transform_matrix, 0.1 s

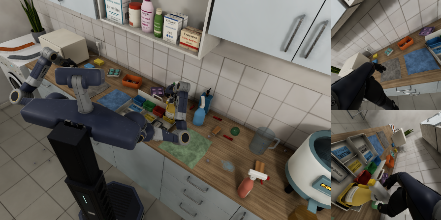R 563 -299 232, 38 -15 -91, 37 93 0, 48, tips 15 15 125, 24 78 126, 6 78 125, -10 41 60, -22 40 54. L 444 381 342, 0 0 -100, -100 0 0, 96, tips 15 12 123, 24 -105 124, 6 -106 125, -10 -40 66, -21 -38 60. Base. Camera -545 -487 1197, 70 14 -70, 26 -96 7
right matrix: -0.848 0.368 0.381 0.563 0.338 0.930 -0.146 -0.299 -0.408 0.005 -0.913 0.232; gripper: 0.048; thumb: 0.015 0.015 0.125; index: 0.024 0.078 0.126; middle: 0.006 0.078 0.125; ring: -0.010 0.041 0.060; little: -0.022 0.040 0.054
left matrix: 0.000 -1.000 -0.003 0.444 -1.000 0.000 -0.002 0.381 0.002 0.003 -1.000 0.342; gripper: 0.096; thumb: 0.015 0.012 0.123; index: 0.024 -0.105 0.124; middle: 0.006 -0.106 0.125; ring: -0.010 -0.040 0.066; little: -0.021 -0.038 0.060
base: 0.000 0.000 0.000

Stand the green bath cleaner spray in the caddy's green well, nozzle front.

right gripper: 0.051; thumb: 0.015 0.013 0.125; index: 0.023 0.080 0.126; middle: 0.006 0.079 0.125; ring: -0.010 0.041 0.063; little: -0.022 0.040 0.058
left matrix: 0.000 -1.000 -0.001 0.444 -1.000 0.000 -0.001 0.381 0.001 0.001 -1.000 0.342; index: 0.023 -0.106 0.124
